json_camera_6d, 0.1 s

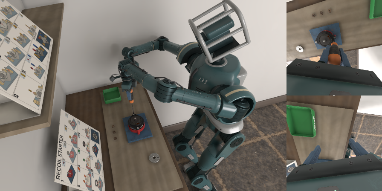R -78 -115 1441, 9 74 67, 83 -42 36, 92. L -75 2 1206, 8 76 65, 20 -65 73, 29. Base. Camera 1030, -10 -74 -67
{"right": {"position": [-0.078, -0.115, 1.441], "rotation": [-0.546, -0.527, 0.651, 0.833, -0.423, 0.356], "gripper": 0.092}, "left": {"position": [-0.075, 0.002, 1.206], "rotation": [-0.976, -0.076, 0.203, 0.204, -0.647, 0.735], "gripper": 0.029}, "base": [0.000, 0.000, 0.000]}

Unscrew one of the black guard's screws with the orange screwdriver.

{"right": {"position": [-0.078, -0.115, 1.441], "rotation": [-0.546, -0.526, 0.652, 0.833, -0.423, 0.356], "gripper": 0.092}, "left": {"position": [-0.076, 0.004, 1.209], "rotation": [-0.943, 0.270, -0.195, -0.322, -0.590, 0.740], "gripper": 0.001}, "base": [0.000, 0.000, 0.000]}
